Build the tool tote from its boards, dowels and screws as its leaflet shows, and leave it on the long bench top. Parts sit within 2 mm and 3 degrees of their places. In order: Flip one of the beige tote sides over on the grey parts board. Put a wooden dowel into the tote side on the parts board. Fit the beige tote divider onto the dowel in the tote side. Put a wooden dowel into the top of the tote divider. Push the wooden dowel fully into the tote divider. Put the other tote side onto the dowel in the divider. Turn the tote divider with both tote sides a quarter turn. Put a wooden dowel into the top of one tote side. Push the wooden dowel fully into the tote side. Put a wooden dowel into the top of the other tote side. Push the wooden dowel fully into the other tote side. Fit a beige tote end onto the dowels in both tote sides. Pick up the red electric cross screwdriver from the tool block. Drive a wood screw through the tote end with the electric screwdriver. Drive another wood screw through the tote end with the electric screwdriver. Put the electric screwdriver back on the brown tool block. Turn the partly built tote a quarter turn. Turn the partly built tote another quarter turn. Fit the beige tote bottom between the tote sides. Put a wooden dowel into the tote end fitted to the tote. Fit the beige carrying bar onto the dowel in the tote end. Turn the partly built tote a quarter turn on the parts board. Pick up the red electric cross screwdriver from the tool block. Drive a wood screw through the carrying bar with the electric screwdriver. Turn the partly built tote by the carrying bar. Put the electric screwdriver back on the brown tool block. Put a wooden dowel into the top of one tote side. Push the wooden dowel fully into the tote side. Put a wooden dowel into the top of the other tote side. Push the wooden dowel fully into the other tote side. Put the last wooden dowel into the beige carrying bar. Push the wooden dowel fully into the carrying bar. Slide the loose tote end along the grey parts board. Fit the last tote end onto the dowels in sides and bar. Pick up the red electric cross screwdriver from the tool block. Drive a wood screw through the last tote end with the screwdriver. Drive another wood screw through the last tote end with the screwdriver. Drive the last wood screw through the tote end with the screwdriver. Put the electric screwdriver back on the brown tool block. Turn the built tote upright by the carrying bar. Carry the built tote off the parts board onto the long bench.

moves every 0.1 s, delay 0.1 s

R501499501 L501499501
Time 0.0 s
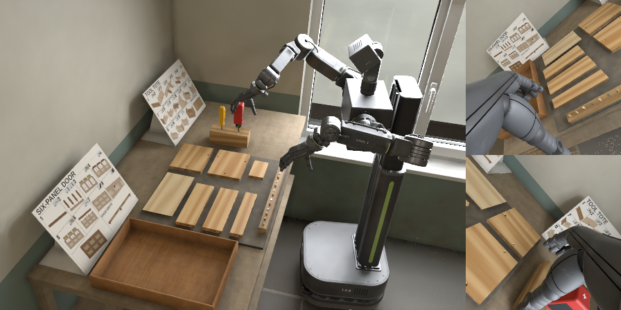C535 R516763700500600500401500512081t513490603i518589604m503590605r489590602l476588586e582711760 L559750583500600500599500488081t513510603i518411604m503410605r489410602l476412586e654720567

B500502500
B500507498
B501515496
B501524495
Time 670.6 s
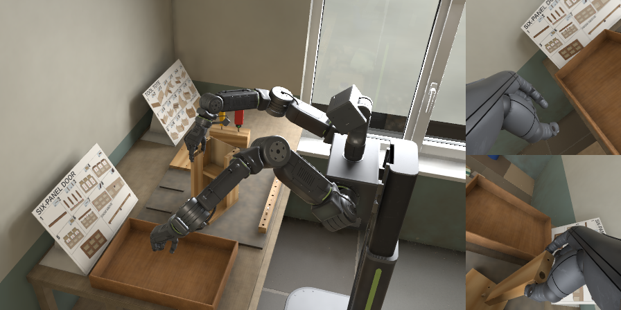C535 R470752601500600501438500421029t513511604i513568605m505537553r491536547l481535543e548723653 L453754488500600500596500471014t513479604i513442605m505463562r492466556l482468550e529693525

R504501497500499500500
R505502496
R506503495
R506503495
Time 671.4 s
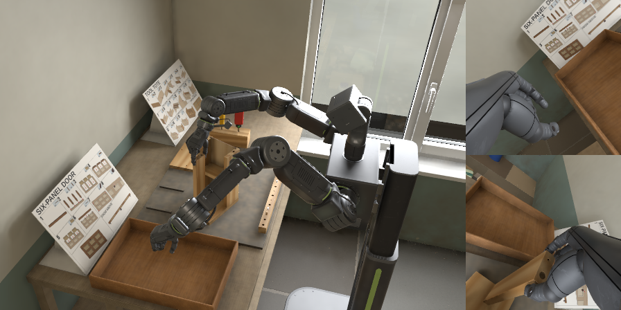C535 R472754598500600500439500421029t513511604i513568605m505537553r491536547l481535543e548724653 L453754488500600500596500471014t513479604i513442605m505463562r492466556l482468550e529693525

hold
hold
hold
hold
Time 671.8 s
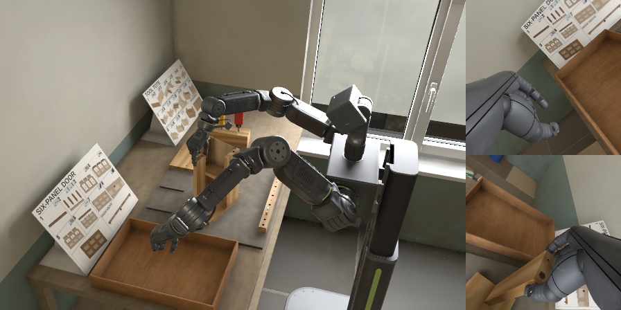C535 R472754598500600500439500420029t513511604i513568605m505537553r491536547l481535543e548724654 L453754488500600500596500471014t513479604i513442605m505463562r492466556l482468550e529693525

hold
hold
R502500501500499500500
R503500501
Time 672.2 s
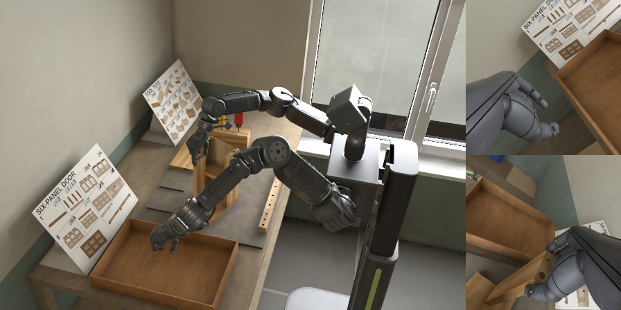C535 R472754598500600500439500420029t513511604i513568605m505537553r491536547l481535543e548724654 L453754488500600500596500471014t513479604i513442605m505463562r492466556l482468550e529693525

hold
R503500501500499500500
hold
hold
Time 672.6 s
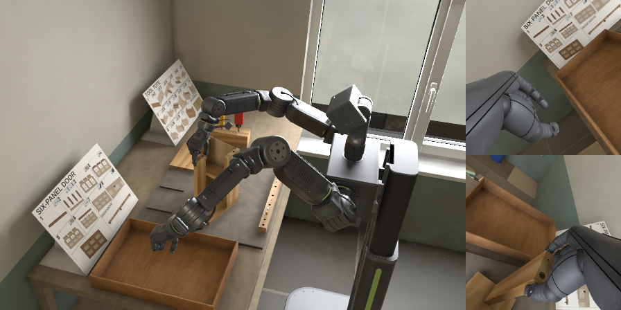C535 R472755598500600500440500420029t513511604i513568605m505537553r491536547l481535543e548724654 L453754488500600500596500471014t513479604i513442605m505463562r492466556l482468550e529693525

hold
R501500500
R502501500
R502502500
hold
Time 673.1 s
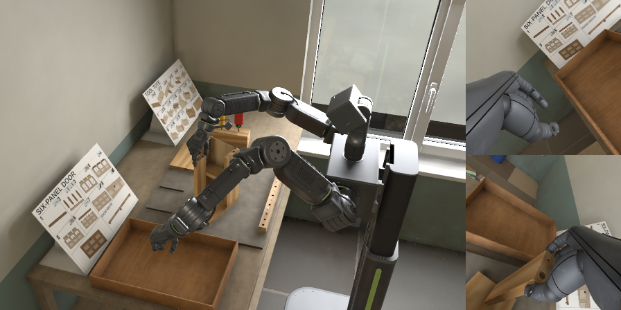C535 R472755598500600500441500419029t513511604i513568605m505537553r491536547l481535543e548724654 L453754488500600500596500471014t513479604i513442605m505463562r492466556l482468550e529693525

R501502501
hold
hold
R502500500
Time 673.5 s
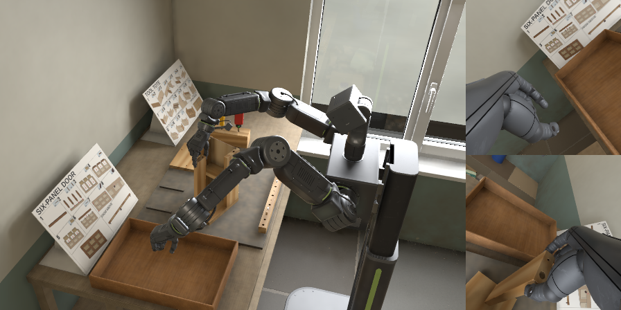C535 R472756598500600500441500419029t513511604i513568605m505537553r491536547l481535543e548725654 L453754488500600500596500471014t513479604i513442605m505463562r492466556l482468550e529693525

hold
hold
hold
hold
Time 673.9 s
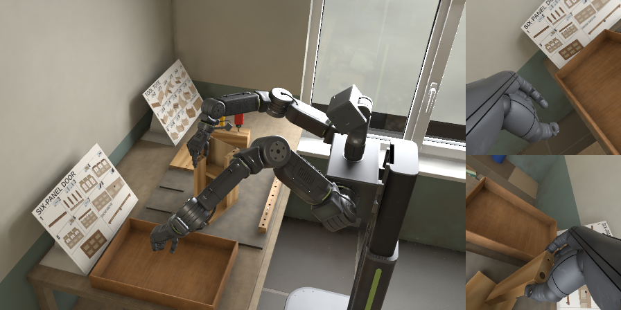C535 R472756598500600500441500419029t513511604i513568605m505537553r491536547l481535543e548725654 L453754488500600500596500471014t513479604i513442605m505463562r492466556l482468550e529693525

Rt503531491i504469491
R502500500t505547479i506454479m500500501r500500501
R502501500t507553472i507449471
R502503500t508553471i506447470m500501500
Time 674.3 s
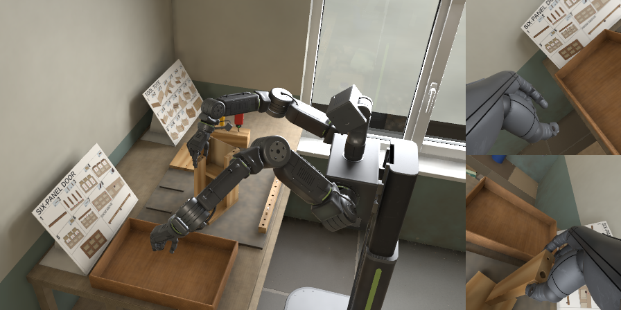C535 R472756598500600500441500419027t511513604i515569605m505537554r491536547l481535543e548725654 L453754488500600500596500471014t513479604i513442605m505463562r492466556l482468550e529693525

R502504500t509550472i508444468r500501499
R502505500500500501500t508544475i508440468m500500499
R502506500
R502507499
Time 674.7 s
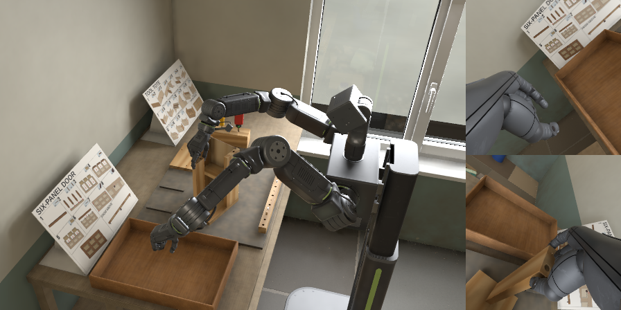C535 R473757599500600500441500420023t512522602i512577603m505538553r491536547l481535543e548725655 L453753488500600500596500471014t513479604i513442605m505463562r492466556l482468550e529693525

R501508498
R501509499
R501510499
R501510499
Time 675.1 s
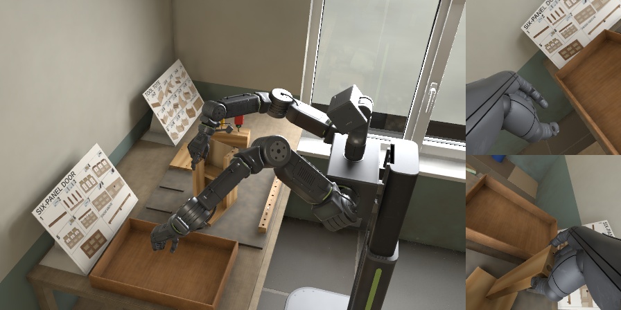C535 R473759598499600500441500420023t511523602i512578602m505538553r491536547l481535543e548726655 L453753488500600500596500471014t513479604i513442605m505463562r492466556l482468550e529693525

R501511498
R501512498
R501513498
R501514498t508542475i509439475e499504500
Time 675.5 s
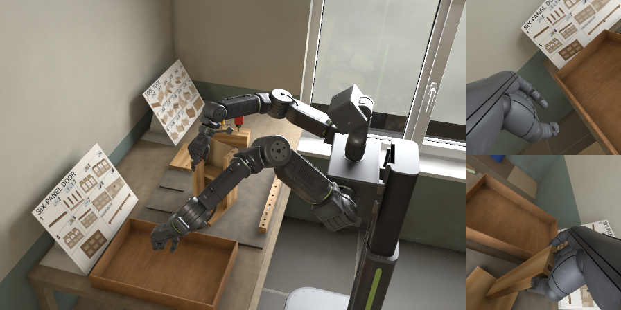C535 R473760599499600500440499420023t511523602i512578601m505538553r491536547l481535543e548727656 L453753488500600500596500471014t513479604i513442605m505463562r492466556l482468550e529693525

R501515498e499504500
R501516498
R501516498
hold
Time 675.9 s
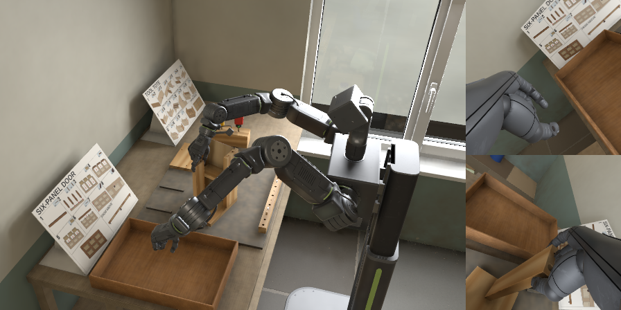C535 R473761599498600499440498420023t510523602i512578601m506538553r491536547l481535543e549727656 L453753488500600500596500471014t513479604i513442605m505463562r492466556l482468550e529693525

R500515498
R500500499500500499500
hold
hold
hold
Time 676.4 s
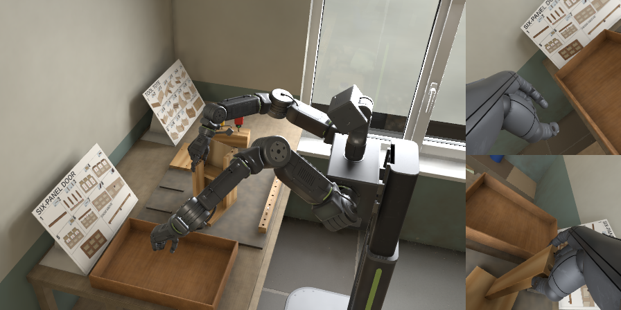C535 R472761599499600499440498420022t510523602i512579601m505538553r491536547l481535543e549727656 L452754488500600500596500471014t513479604i513442605m505463562r492466556l482468550e529693525

hold
hold
R501501498
R501501497501499499500
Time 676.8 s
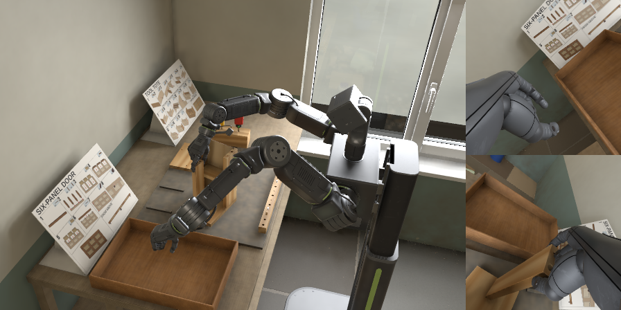C535 R473761599499600499440499420022t510524602i512579601m505538553r491536547l481535543e549727656 L453753488500600500596500471014t513479604i513442605m505463562r492466556l482468550e529693525

R502500497
R502499496501499498500
R501498496
R501498496t506529487i505452490
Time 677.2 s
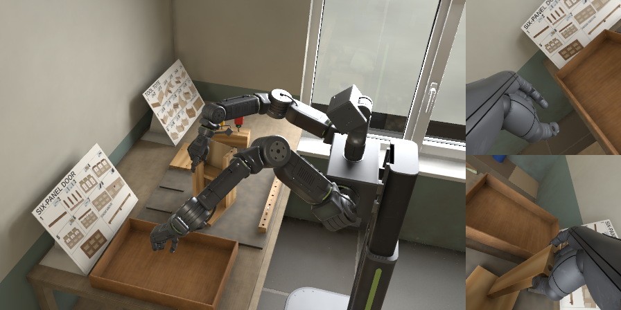C535 R473761598500600500441500419022t510524602i512580601m505538553r491536547l481535543e548727656 L453754488500600500596500471014t513479604i513442605m505463562r492466556l482468550e529693525

Rt501507498i501482501
Rt500499500i499501500
Rt500501499i498504499
Rt500501499i499505499
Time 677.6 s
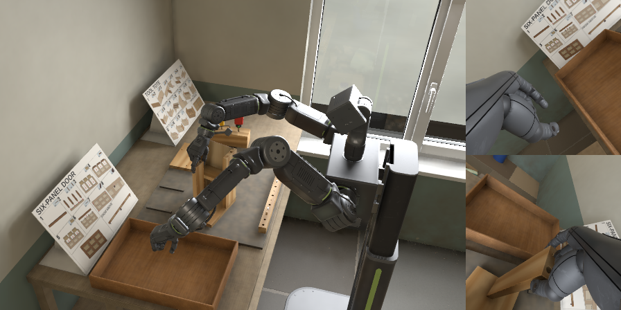C535 R472761597501600500441500419026t509520603i513579602m505538553r491536547l481535543e548727655 L453754488500600500596500471014t513479604i513442605m505463562r492466556l482468550e529693525

Rt500500499
Rt501492500i500504501m500499502r500500501l500500501
Rt502478501i500506502m500500505r500498505l501498503
Rt503481502i501502503m500500505r500499503l500499503
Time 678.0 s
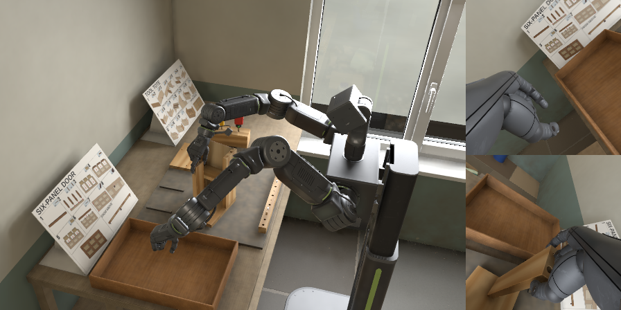C535 R473761597501600500441501419033t510516603i512585602m505537554r491536548l481535544e548727655 L453754488500600500596500471014t513479604i513442605m505463562r492466556l482468550e529693525

Rt502489501i500497502m500500505r500498505l501498504
R502497501i500494502m500500504r500499504l500499503
R502492501t501501500i500494501m500500504r500499504l501499503
R502485500i500495500r500500502
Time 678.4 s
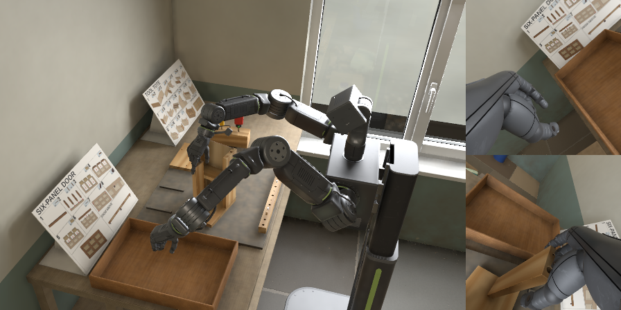C535 R473760597501600500441501419047t512500604i512583605m505537560r491534554l482533548e548727654 L453754488500600500596500471014t513479604i513442605m505463562r492466556l482468550e529693525

R502476500i500496500
R502471500i500497500l500500501
R502472501
R501478500
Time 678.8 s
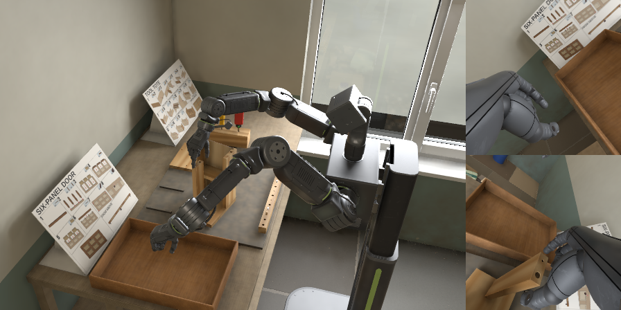C535 R473753597501600500441501419044t513501604i512578605m505537562r491534555l482532550e548724653 L453754488500600500596500471014t513479604i513442605m505463562r492466556l482468550e529693525

R501487500
hold
hold
hold
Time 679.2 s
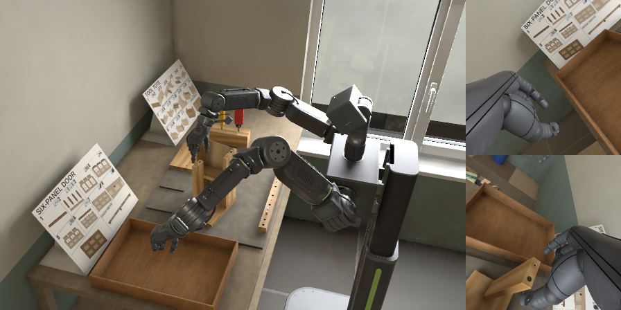C535 R473748597501600500441501419044t513501604i513578605m505537562r491534555l482532550e548722651 L453754488500600500596500471014t513479604i513442605m505463562r492466556l482468550e529693525

B501502500
B508509500
B517519500
B524525500
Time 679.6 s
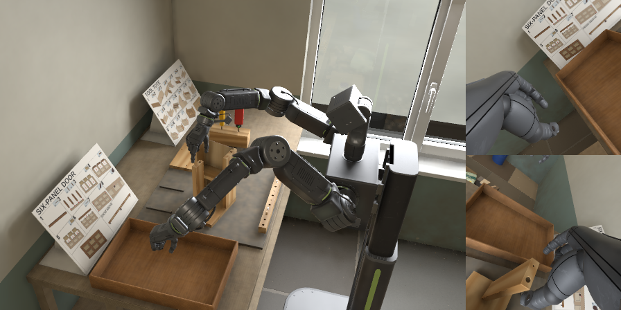C535 R472748596500600500441500419044t513501604i513578605m505537562r491534555l482532550e547722650 L451752487500600500596500471014t513479604i513442605m505463562r492466556l482468550e528693525

R495503496501500499500 B522523500
B513514500
R506497502
hold
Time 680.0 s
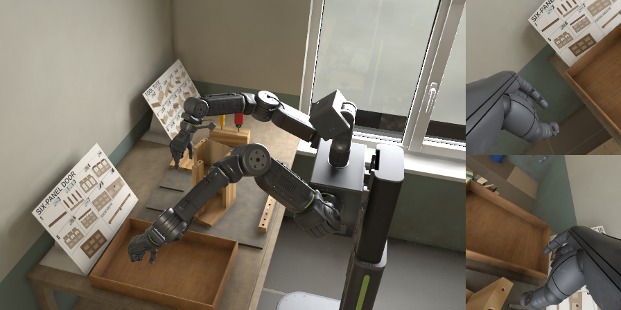C535 R458750589502600501441502419044t513501604i513578605m505537562r491534555l482532550e536722644 L438756479501600501596499471014t513479604i513442605m505463562r492466556l482468550e517693518

hold
hold
hold
hold
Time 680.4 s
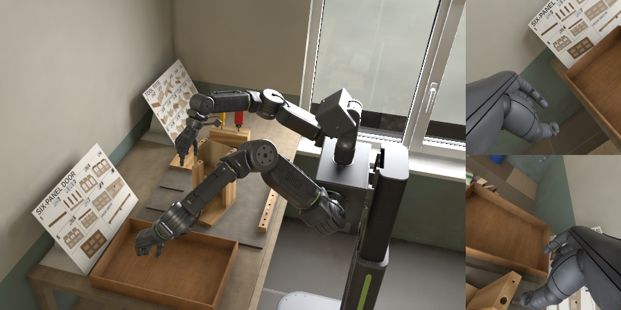C535 R462748591501600501441501419044t513501604i513578605m505537562r491534555l482532550e537722644 L442753482500600500596500471014t513479604i513442605m505463562r492466556l482468550e518693519

hold
hold
L504497502
hold
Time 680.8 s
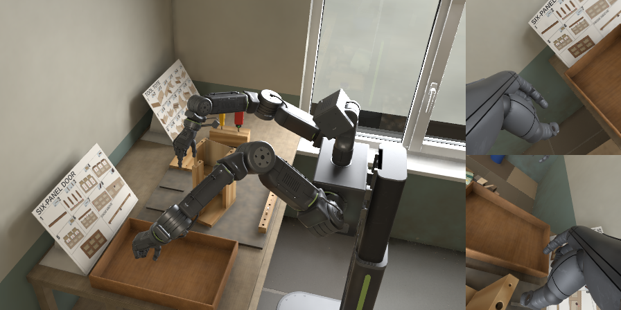C535 R462748590501600501441501419044t513501604i513578605m505537562r491534555l482532550e537722644 L442753481500600500596500471014t513479604i513442605m505463562r492466556l482468550e518693519

hold
hold
hold
hold
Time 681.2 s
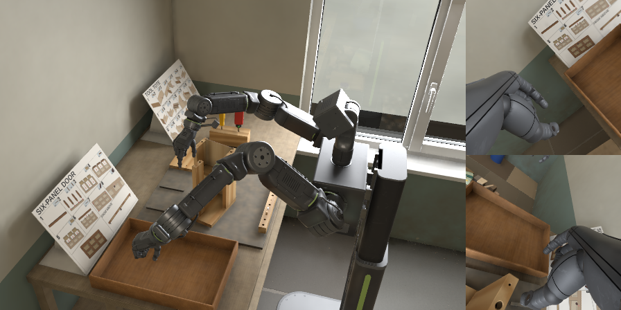C535 R461749590501600501441501419044t513501604i513578605m505537562r491534555l482532550e537722644 L441754481501600500596500471014t513479604i513442605m505463562r492466556l482468550e517693519

hold
hold
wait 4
Rt500499500i500501500m500499501
Rt500496500i502504500m499501513r500499505l501500502
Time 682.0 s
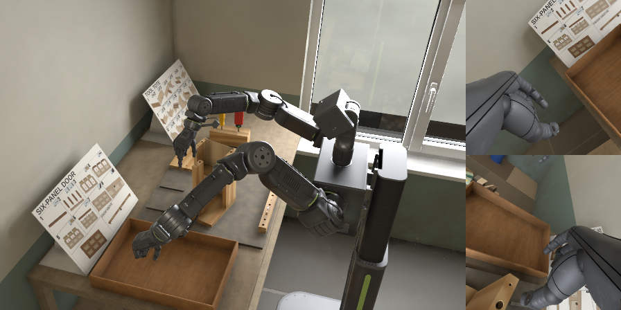C535 R461748590501600501441501419044t513501604i513578605m505537562r491534555l482532550e537722644 L441754481500600500596500471014t513479604i513442605m505463562r492466556l482468550e518693519

Rt500492500i504508500m498513531r499504528l502497513
Rt500490499i504510499m498540539r497530545l499512535
Ri503507499m499549528r496551539l494541537
Rt500496499m500535510r498547518l491554520
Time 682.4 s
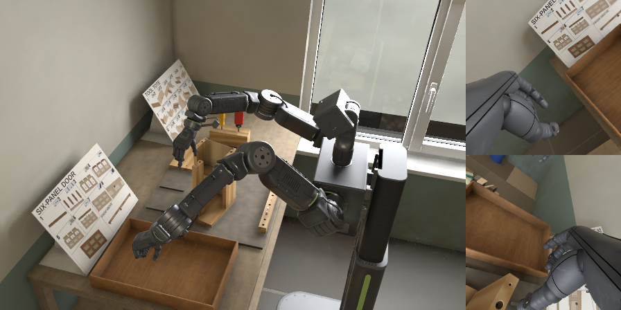C535 R461748590501600501441501419070t513492604i516588605m503561601r488548595l482535578e537722644 L441754481500600500596500471014t513479604i513442605m505463562r492466556l482468550e518693519

Rm500519501r502527502l495538502
Rr502513498l499520494
Rm500504500
hold
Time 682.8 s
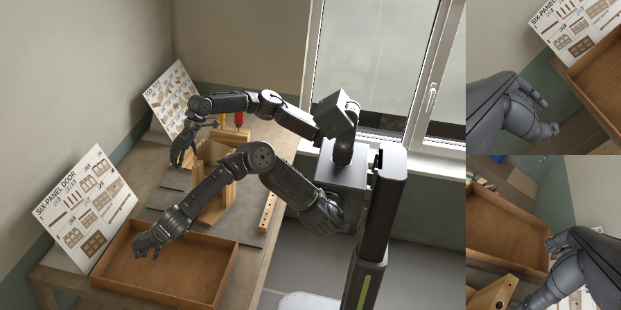C535 R461748590501600501441501419081t513490603i517589604m503588606r489587603l476583588e537722644 L441754481500600500596500471014t513479604i513442605m505463562r492466556l482468550e518693519

Rl500502499
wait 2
R503496501501502500500t500511501i500495501m500495499r500494500l501496502
R506493502502505501500t500516501i500489501m500489499r500489500l501492504
R509488503504510501500t500516501i500487501m500488500r500488500l501492504
R512485503506514502500t500514500i500488500m500487500r500488500l500494503
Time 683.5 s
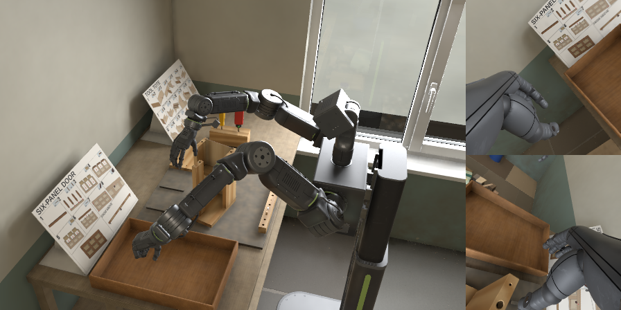C535 R462748590501600502439502420072t513499604i517583605m503584605r490584602l477584588e537721645 L441754481500600500596500471014t513479604i513442605m505463562r492466556l482468550e518693519

R515485504508517502500t500512500i500489500m500487500r500488500l500492503
R517487504509519502500t500506500i500489500m500488500r500488500l500489502
R517492505510520502500t500505500i500496500m500495500r500495500l500489501
R517496504510521502500i500495500m500495500r500495500l500496500e514475498
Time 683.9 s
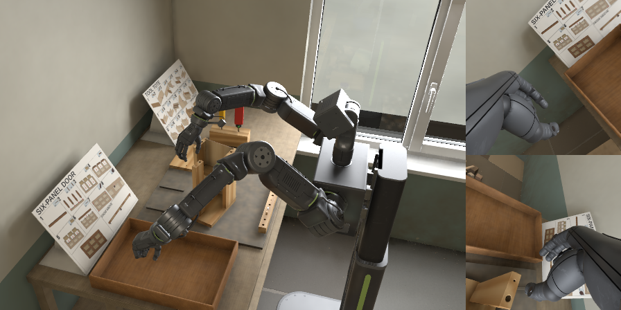C535 R466743592500599510426507433042t513514604i517568606m503568605r490568602l477573592e541714647 L441754481500600500596500471014t513479604i513442605m505463562r492466556l482468550e518693519

R517499505510521503500t500506499m500499500l500496500e513475495
R517499505509521503500t502523494i500487498m500494499
R517499505509521502500t500504499i500496499m500499500
R517499504509521502500t499493501i500502500e511476485
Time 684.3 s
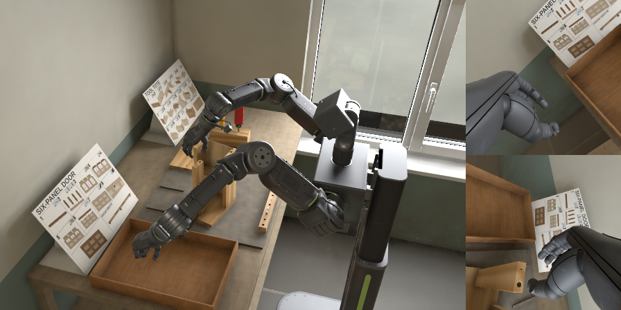C535 R471742594501598522411511455027t513523603i517561605m503563605r490564602l477566592e546705646 L441754481500600500596500471014t513479604i513442605m505463562r492466556l482468550e517693519

R517500504510521502500t499487503m500501501e512472479
R517499504510521502500e512473477
R517499505510521502500e512475474
R516499505510521502500e512477471
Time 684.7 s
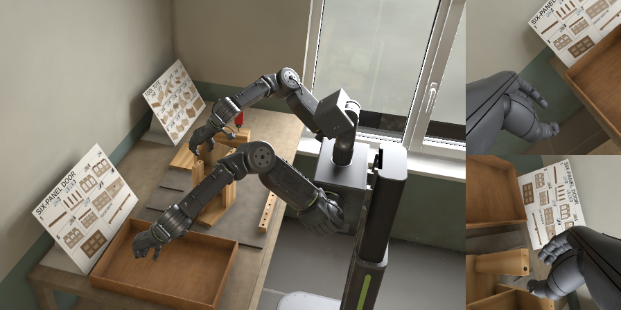C535 R477742595505595532403512480033t513517604i517562605m503563605r490564602l477565592e551696640 L441754481500600500596500471014t513479604i513442605m505463562r492466556l482468550e517693519

R516500505510521502500e513477467
R516500505510521502500e512479465
R517500505510521502500e510483466
R517500505510521503500e508487466
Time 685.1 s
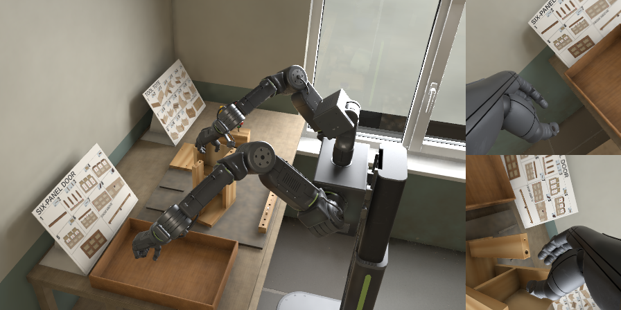C535 R482742597512591540401511506034t513516605i517563605m503563605r490564602l477565592e555688630 L441754481500600500596500471014t513479604i513442605m505463562r492466556l482468550e517693519

R516503505510520503500e505491467
R516507505510520502500e504494465
R516514507509519501500e503496465
R515519508508518502500e501499467
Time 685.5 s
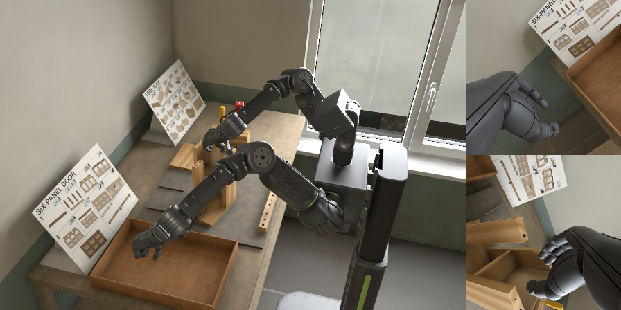C535 R488743599520586547405506531034t513516605i517563605m503563605r490564602l477565592e558683618 L441754481500600500596500471014t513479604i513442605m505463562r492466556l482468550e517693519

R514523510507514502500
R513524511505510501500
R511521511503506500500
R508516510e494504507
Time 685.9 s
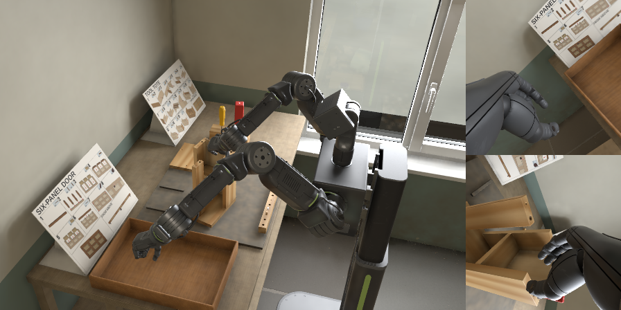C535 R492751601528582550412500548034t513516605i517563605m503563605r490564602l477565592e558683610 L441754481500600500596500471014t513479604i513442605m505463562r492466556l482468550e517693519

R505509506
hold
hold
hold
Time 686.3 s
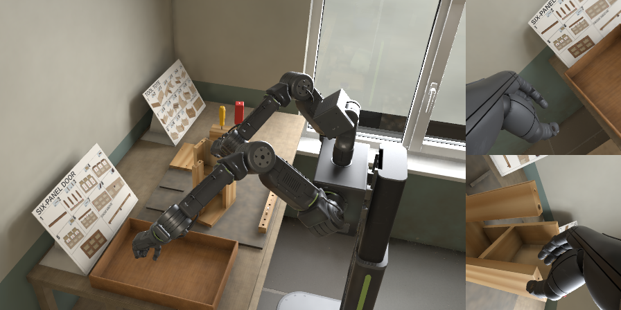C535 R494755604529582550414500551034t513516605i517563605m503563605r490564602l477565592e557684611 L441754481500600500596500471014t513479604i513442605m505463562r492466556l482468550e517693519

hold
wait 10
R502501503
R503504505
R505509507e496503510
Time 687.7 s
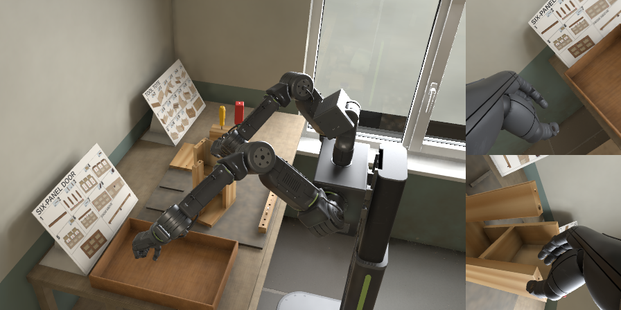C535 R494755604529582550414500551034t513516605i517563605m503563605r490564602l477565592e557684611 L441754481500600500596500471014t513479604i513442605m505463562r492466556l482468550e517693519

R507513509e494505514
R508515511e493506516
R508515512e494505515
R507512510e495504512
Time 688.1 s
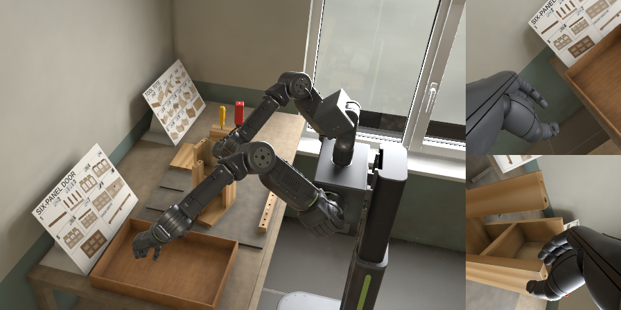C535 R496759607529582550414500551034t513516605i517563605m503563605r490564602l477565592e556685615 L441754481500600500596500471014t513479604i513442605m505463562r492466556l482468550e517693519

R506509506e496504508
R504505503
hold
hold
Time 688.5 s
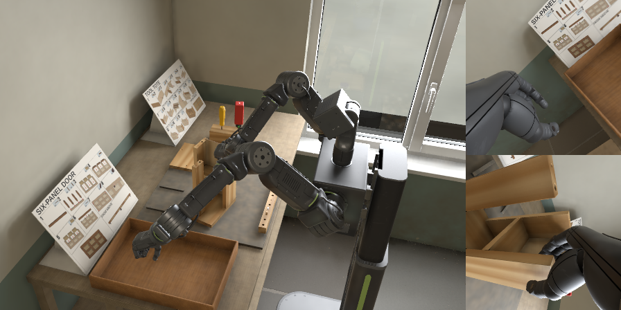C535 R498763609529582550414500551034t513516605i517563605m503563605r490564602l477565592e555686618 L441754481500600500596500471014t513479604i513442605m505463562r492466556l482468550e517693519

Rt500504500i500498500m500497500r500497500l500499500
Rt500506500i500496500m500495500r500495500l500497500
Rt500506500i500496500m500495500r500495500
Rt500505500i500496500m500495500r500495500l500497500
Rt500504500i500496500m500495500r500495500l500497500
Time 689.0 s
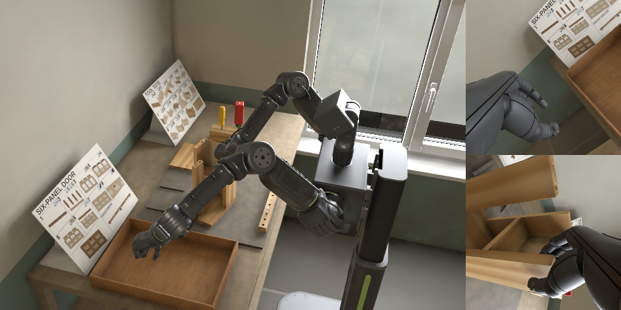C535 R498763609529582550414500551025t513521605i517559605m503558605r490559602l477562592e555686619 L441754481500600500596500471014t513479604i513442605m505463562r492466556l482468550e517693519

Rt500504500i500496500m500495500r500495500l500496500
Rt500504500i500496500m500494500r500495500l500495500
Rt500504500i500495500m500494500r500495500l500495500
Rt500499500i500495500m500499500r500495500l500494500
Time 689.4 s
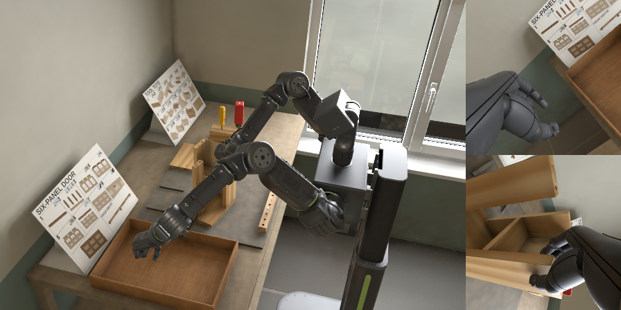C535 R498763609529582550414500551015t513526605i517555605m503552606r490553602l477558592e555686619 L441754481500600500596500471014t513479604i513442605m505463562r492466556l482468550e517693519

Rt500499500i500495500m500500499r500499500l500494499
Rt500503499i501500500m500497499r500498499l500493499
Rt502525491i500491496m500492497r500496498l500494500
Rt506542476i499480490m501487494r500494498
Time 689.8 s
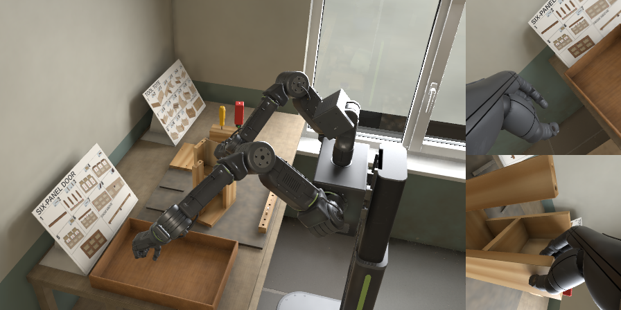C535 R497763609529582550414500551014t513524605i517551606m503551606r490551603l476550591e555686619 L441754481500600500596500471014t513479604i513442605m505463562r492466556l482468550e517693519

Rt509549462i498473485m501483491r501492497
Rt509548463
Rm500482491r501491496
Ri498473485
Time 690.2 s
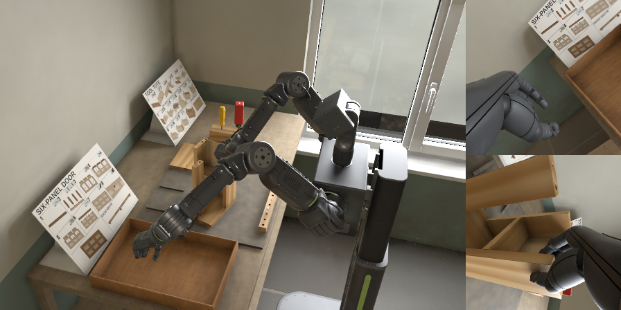C535 R498763609529582550414500551009t514528604i519550605m506550605r490551602l476546592e555686619 L441754481500600500596500471014t513479604i513442605m505463562r492466556l482468550e517693519

hold
hold
hold
hold
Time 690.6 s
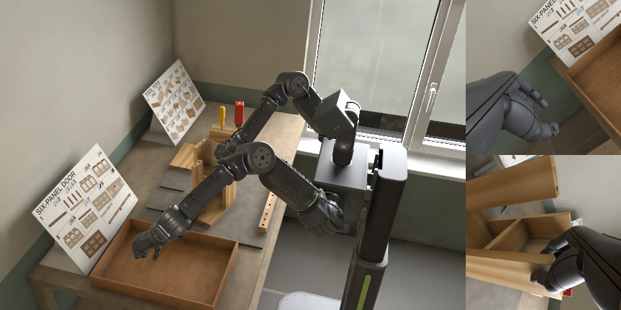C535 R497763609529582550414500550009t513528604i517550605m501550606r490550602l476546592e555686619 L441754481500600500596500471014t513479604i513442605m505463562r492466556l482468550e517693519

hold
hold
hold
hold
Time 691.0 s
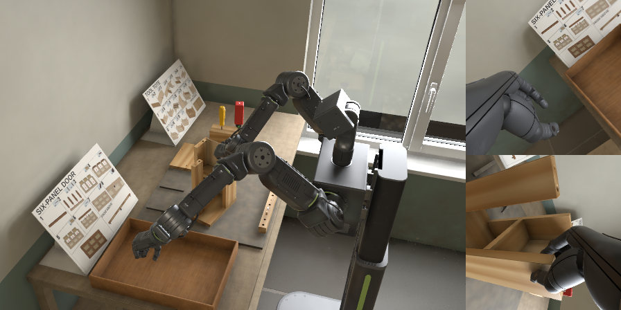C535 R497763609529582550414500550009t513529604i517550605m501550606r490550602l476546592e555686619 L441754481500600500596500471014t513479604i513442605m505463562r492466556l482468550e518693519

hold
Rt508546464i499472484m503482489r501492497
hold
hold
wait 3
